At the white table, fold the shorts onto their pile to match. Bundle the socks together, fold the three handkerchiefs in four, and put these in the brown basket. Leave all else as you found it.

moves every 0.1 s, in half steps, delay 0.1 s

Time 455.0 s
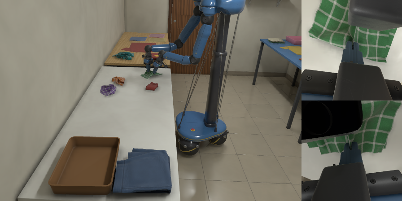C527 R500726864502600498433500425003e575659887 L514724851469591527566500575002e604671800

hold
hold
R500486500 L500486500
R500474500 L500474500
R500470500 L500470500498500501500
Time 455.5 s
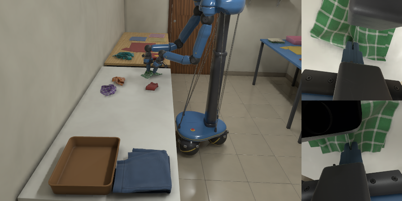C527 R500724864502600497433500425003e575659887 L514723851469591527566500575002e604671800

R500470500498500501500 L502468499
R500466500 L502466499498500501500
R501466502 L500466500
R500464500498500501500 L500466500498500501500
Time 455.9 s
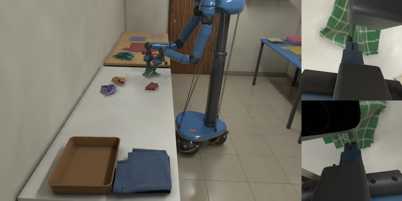C527 R500717864502600497433499425003e576659887 L514716851469591526566501575002e603671800

R500464500 L500464500
R500462500499500503500 L500462500499500503500
R500462500 L499462498499502503500
R500468500499508503500 L494468496497510503500
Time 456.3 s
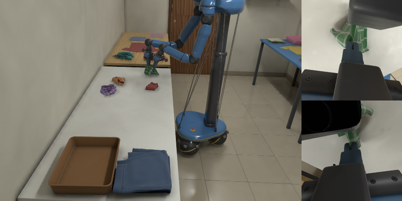C527 R500709864501600495433497425003e576659888 L514708851468591525566503575002e603671801

R498474501497518503500 L489472493495518504500
R499480503495524504500 L487478492496524506500
R501482502496526506500 L487482492496526506500
R500482500496528506500 L487482492496526506500
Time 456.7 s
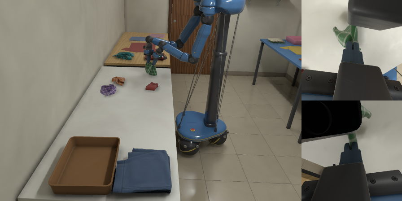C527 R500703864497600493425494434003e577660888 L512702850468591527575507566002e600670801

R500482500496528506500 L486480490496526506500
R500482500496526506500 L486482490496526506500
R499486498496526506500 L485486488496526506500
R497492497498526505500 L484492491498526505500
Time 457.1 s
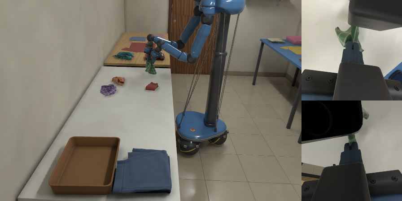C527 R500699864491599491414488451003e579662889 L509698848470591530586512549002e597669802

R498496494498526507500 L482496491498526505500
R499498492500524506500 L484498491499524504500
R500500494499522504500 L483500489500524506500
R498498494499522504500 L484498491500522506500
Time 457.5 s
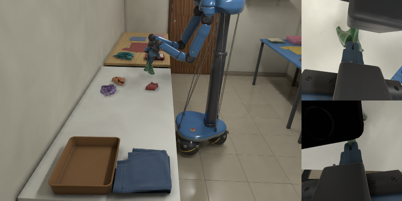C527 R499698863485599492406483469003e582663889 L505697846473590534594516531002e593668801

R498498494499522504500 L487498492499522504500
R500500494499520504500 L487500492498520505500
R500500494498520505500 L487500492498518505500
R501500496498520505500 L489500491499518504500
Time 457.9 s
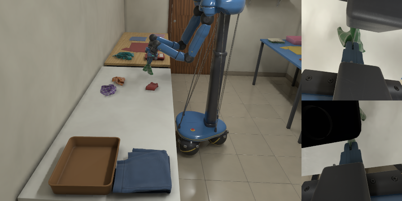C527 R499698862481598494403480485003e583663888 L502697844475589538597521515002e590667801

R499500496499518504500 L489498493499518503500
R499500496499516504500 L491500492499516503500
R501498496499514503500 L489500493499516504500
R501498497500510500500 L494500496
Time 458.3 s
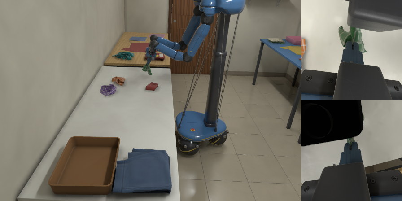C527 R498698861476597496403476499003e585664888 L499696842478589540597523502002e587666800

hold
hold
hold
hold
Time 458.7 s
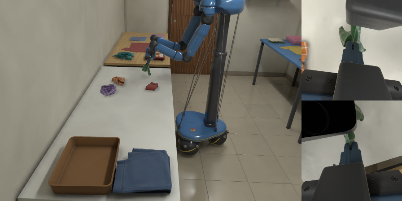C527 R499698860476597497403476503003e585664887 L498697841479589541597524498002e586666800

hold
hold
hold
hold
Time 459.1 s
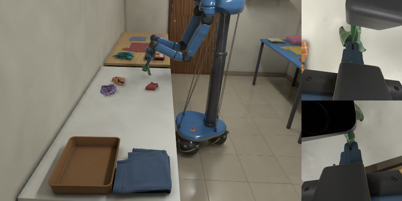C527 R499698860476597497403476503003e585664887 L498697842479589541597524498002e586666800

R490490501 L487488500
R477480501 L477478500
R468472500 L468472500
R465470502 L464472500
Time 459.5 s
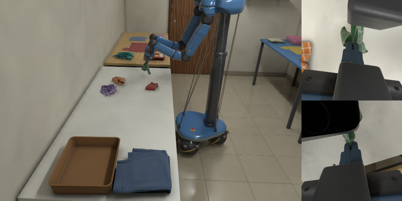C527 R495695860476597497403476503003e582663887 L495693842479589541597524498002e583665800

R466472501 L466470501
R473476501 L475476500
R485484501501500502500 L487486498
L496494499
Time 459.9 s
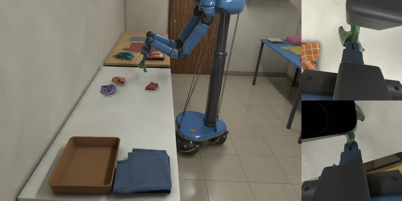C527 R488689860476597497403476503003e575658885 L488688842479589541597524498002e576661802

hold
hold
hold
hold
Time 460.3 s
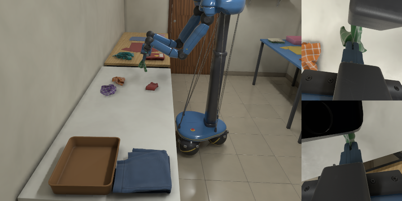C527 R489689860476597497403476503003e575658885 L488688842479589541597524498002e575660802

hold
hold
B500503500
B499507500
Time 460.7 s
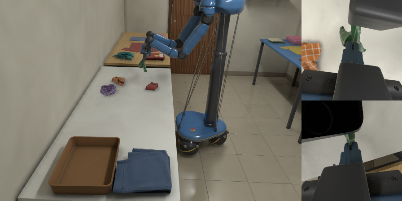C527 R488689860476597497403476503003e575658885 L488688842479589541597524498002e575660802

B498513500
B498517500
B498522500
B497526500
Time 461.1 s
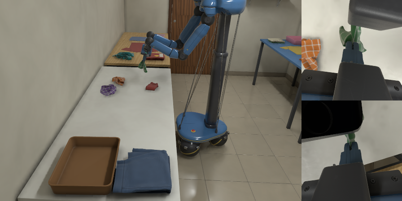C527 R489689855476597497403476503003e575658880 L489688836479589541597524498002e576660797

B497530499
B496533499
B496537500
B495541500
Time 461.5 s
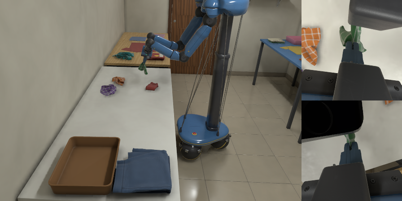C527 R490689841476597497403476503003e576658867 L490688822479589541597524498002e577660784

B495544499
B495548499
B495550500
B494553500
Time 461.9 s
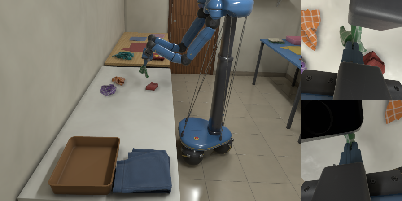C527 R492689821476597497403476503003e578658848 L492688802479589541597524497002e578660764

B493555499
B493557499
R502498499 B494558500
B494560500
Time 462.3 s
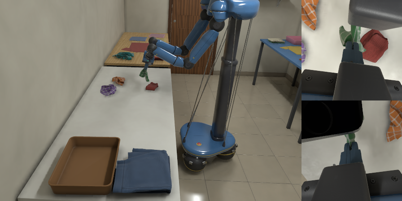C527 R495689796476597497403476503003e581658824 L494688777479589541597524497002e581660740

B493561499
B493561499
B493561500
B493561500
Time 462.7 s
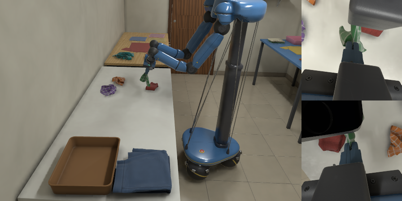C527 R497689769476597498403476503003e583658797 L496688750479589541597524497002e583660713

B493560499
B494560499
B494559499
L500500500 B494557500
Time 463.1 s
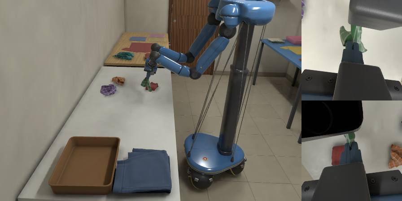C527 R500689742476597498403476503003e586658770 L499688724479589541597524497002e585660686

B494554500
B494552499
B494550499
B494548500
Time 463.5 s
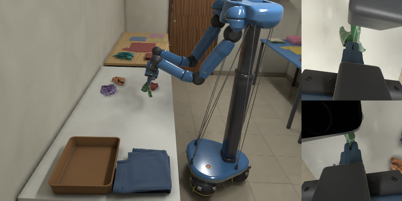C527 R502689718476597498403476504003e588658745 L501688700479588542597524497002e587661662

B495545500
B496541499
B496537499
B496534500
